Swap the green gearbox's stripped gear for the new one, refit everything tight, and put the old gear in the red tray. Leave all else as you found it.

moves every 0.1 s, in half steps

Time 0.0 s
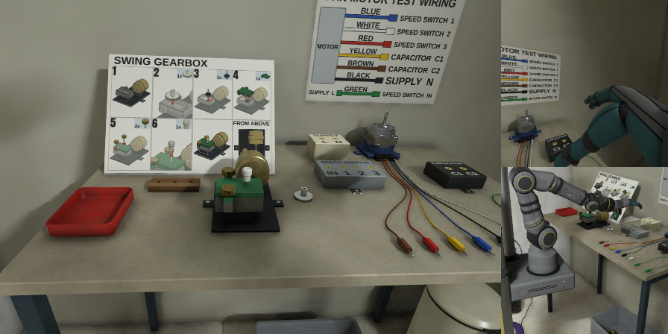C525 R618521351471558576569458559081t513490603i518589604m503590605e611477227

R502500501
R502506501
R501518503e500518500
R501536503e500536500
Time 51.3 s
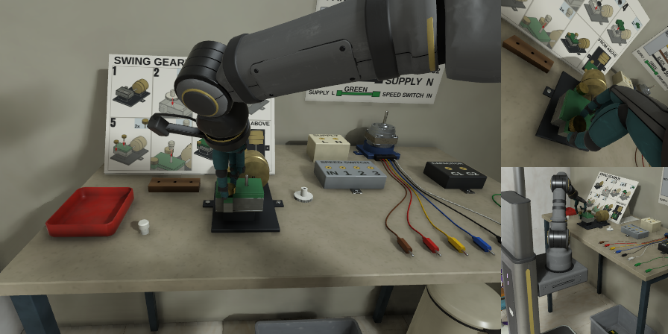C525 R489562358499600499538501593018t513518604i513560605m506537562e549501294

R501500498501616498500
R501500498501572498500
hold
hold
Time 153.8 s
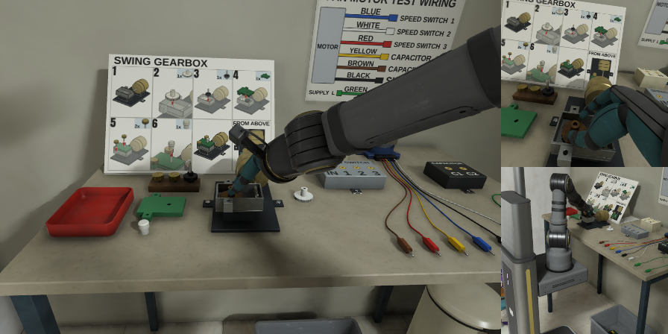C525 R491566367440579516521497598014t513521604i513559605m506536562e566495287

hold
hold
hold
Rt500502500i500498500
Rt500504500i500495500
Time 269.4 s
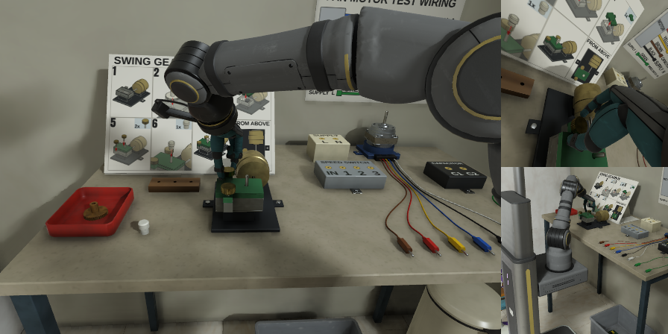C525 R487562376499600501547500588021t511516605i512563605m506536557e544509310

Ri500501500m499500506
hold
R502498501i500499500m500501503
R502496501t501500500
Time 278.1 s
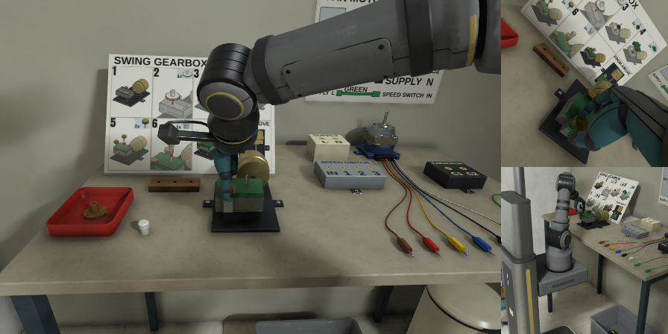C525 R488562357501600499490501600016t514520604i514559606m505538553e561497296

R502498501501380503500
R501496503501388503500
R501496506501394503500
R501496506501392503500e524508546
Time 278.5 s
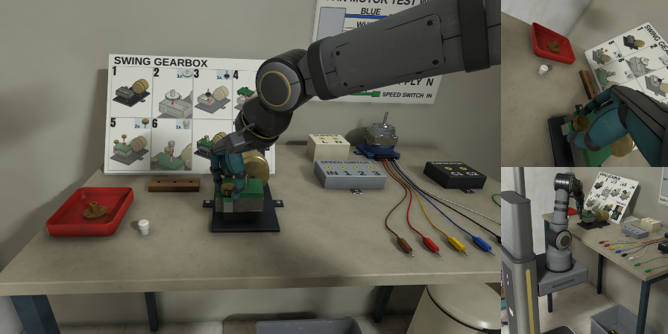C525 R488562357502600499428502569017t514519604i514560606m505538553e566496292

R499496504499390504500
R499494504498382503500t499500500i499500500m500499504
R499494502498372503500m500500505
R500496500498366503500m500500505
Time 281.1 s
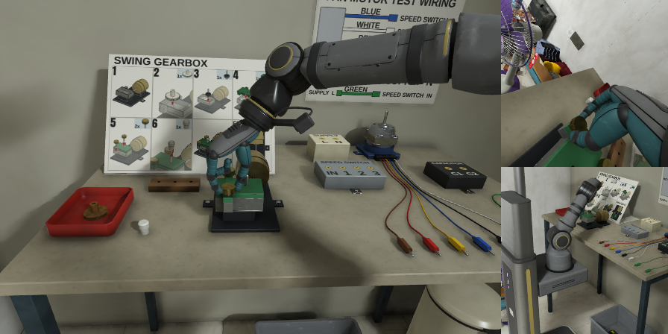C525 R488562358501600500403501477011t511522604i513553604m506537555e571507319

R502500501500640500500t504517495i502487496m500500498
R502500501502632501500
R503498500502622501500
R503498500502612501500t505515496m500501499
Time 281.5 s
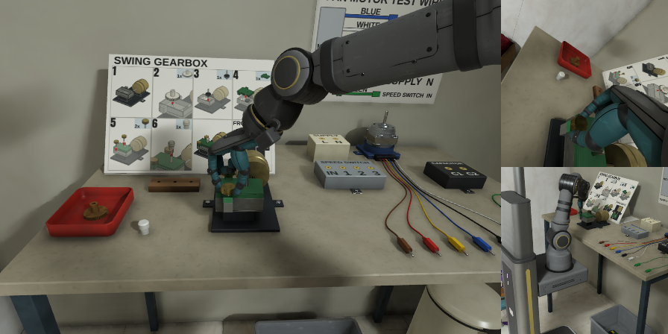C525 R488562358501600499416501554010t511523604i513554605m506537554e568496297

R501498498500608500500
R501498498501606498500
R501498498501612498500
R500498500503622499500e453514528
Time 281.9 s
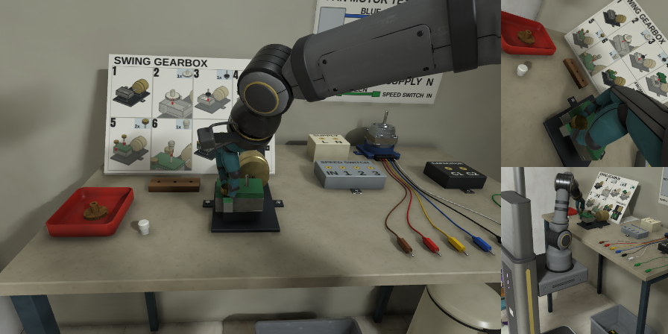C525 R488562358500600498468502595010t512524604i512556605m506538553e564496293

R500498500504630498500
R500498500504636498500
R500498500502640497500
R500498500502640497500
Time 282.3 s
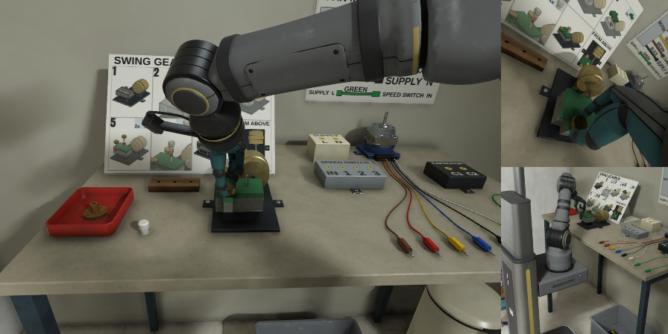C525 R488562358499600499548502588010t512524604i513555605m506538553e552501302

R501500498502612497500
R501500498502564497500
hold
hold
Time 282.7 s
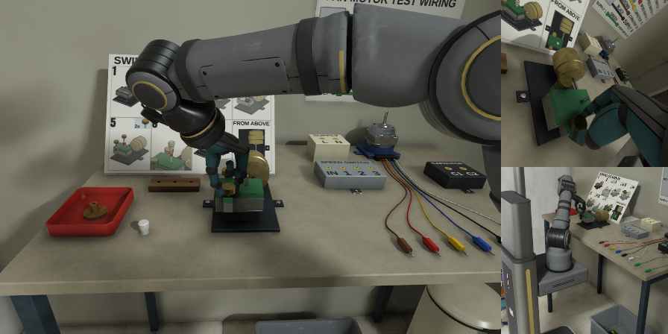C525 R488562358500600500578500563010t513524604i513555605m506538553e542509307

hold
R500498500498484499500t502510498i502489497
R500498500500464500500t500503499i500497499
R502498501499426502500t500499500i500501500
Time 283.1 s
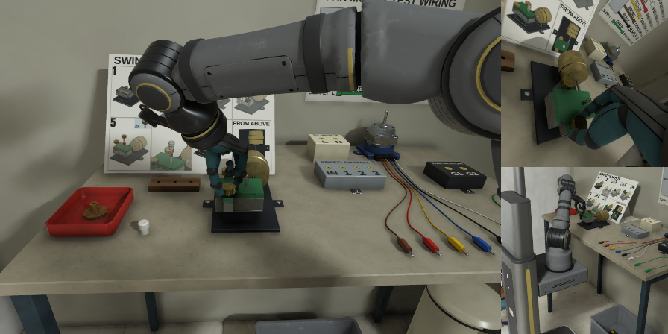C525 R488562358500600500572500569011t513524604i512556605m506538553e543508307

R502500501499396502500t500498500i500501500
R503498499500374500500t500498500i500501500
R503498499500368500500t499498500i500501500
R503498499500368500500t500498500i500501500
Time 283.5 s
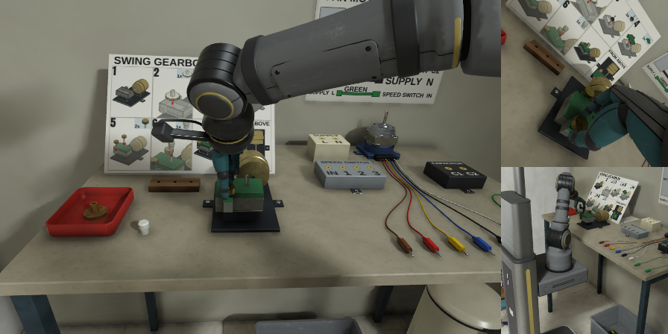C525 R488562358501600499500501600015t513521604i512558605m506538553e557499298

R503498499499372502500
R503498499501380503500
R501496503501388503500
R501496506501394503500
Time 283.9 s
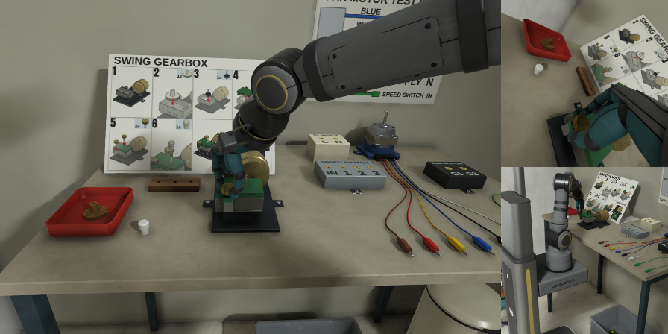C525 R488563357502600499434502575016t513520604i512559605m506538553e565495291

R501496506501392503500
R501496503499390504500e522514566
R499496502499380504500m500500501
R501494503498374503500t500499500m500499504
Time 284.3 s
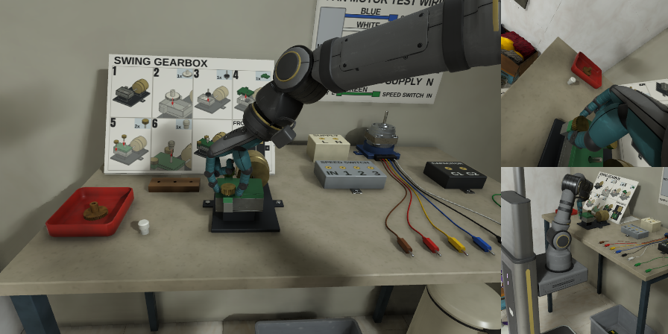C525 R488562357502600501401502515016t513520604i512559605m506538554e569497301

R501494503498368503500i501501500m500498506
R502496501496366502500m500499506
R502500501496364502500i500501500m500500504
R503502502497370501500
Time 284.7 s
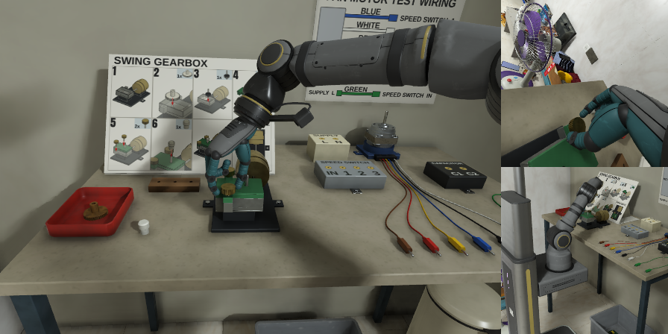C525 R488562357500600501422500438017t513519604i513560605m506537560e567510323

R503504502497406501500
hold
R504500501498484499500m500500501
hold
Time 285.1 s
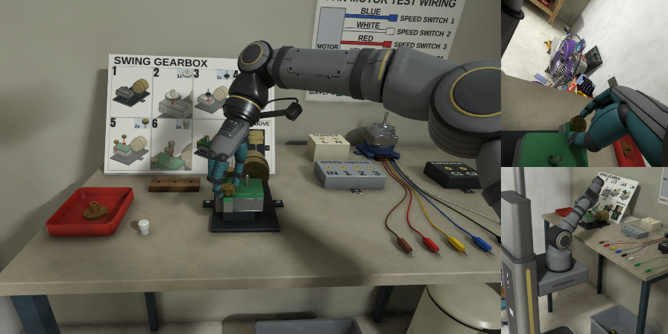C525 R488562358500600500444500417017t513519604i513560605m506537561e559520330

Rm500500502
Rt499501500i500498500
Rt499504500i500495500
hold
Ri500495500
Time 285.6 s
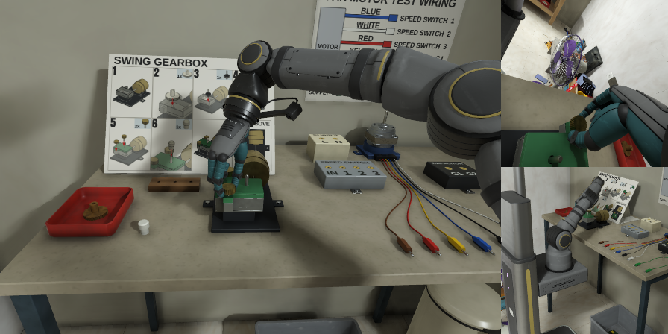C525 R488562358500600500444500417013t512521604i513556605m506537562e559520330

Rt500498500i500495500
Rt501504500i501495499
Rt501510498i502490497m500500498
Rt502517496i503485495m500500497
R503498499500506500500i502486495
R501498498500542500500t502517495i502485495m500500497
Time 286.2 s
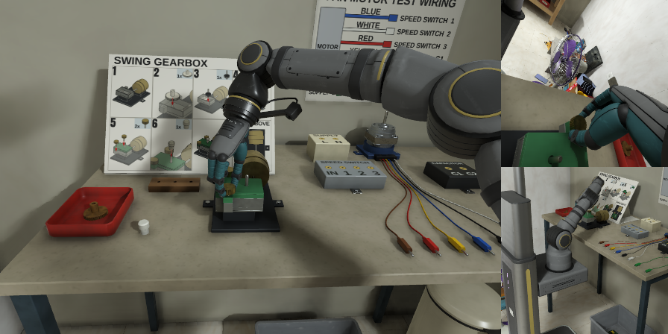C525 R488562358500600500444500417011t513522604i514554605m506537560e559520330

R501498498500588500500m500500497
R501498498500624500500
R503498499500638500500m500500497
R503500499500640500500
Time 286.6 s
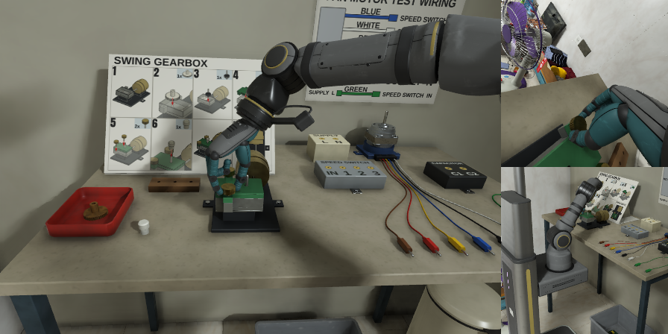C525 R488562358501600500406501467011t511522604i513553605m506537557e569506318

R503500499500638500500
R503500499502630501500t504517495m500500498
R503498500502618501500
R503498500502608501500
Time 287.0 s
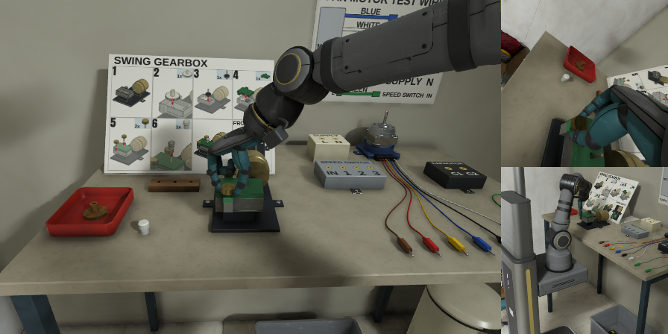C525 R488562358501600499411501545010t511523604i513554605m506537554e568496296

R501500498500602500500t505515496i502484495m500501499
R501500498501600498500
R501500498501606498500
R500498500503616499500
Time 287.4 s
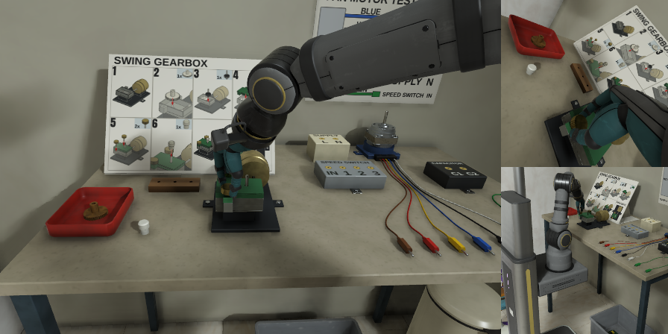C525 R489562358501600498454502589010t513524604i513555606m506538553e565496292

R500498500503628499500
R500498500504636498500
R500498500504640498500
R500500500502640497500
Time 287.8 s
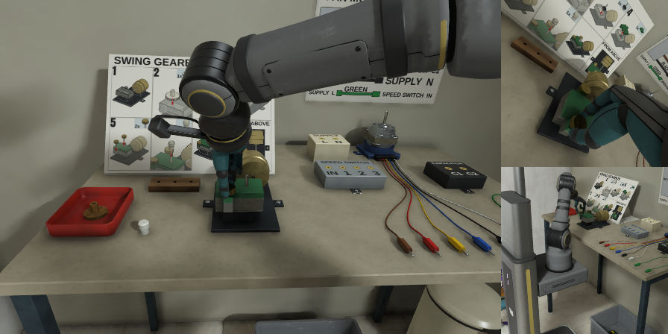C525 R489562358499600498522502597010t514524604i513555606m506538553e554501301

R500500500502622497500
R501500498502578497500
R501500498501536498500
hold
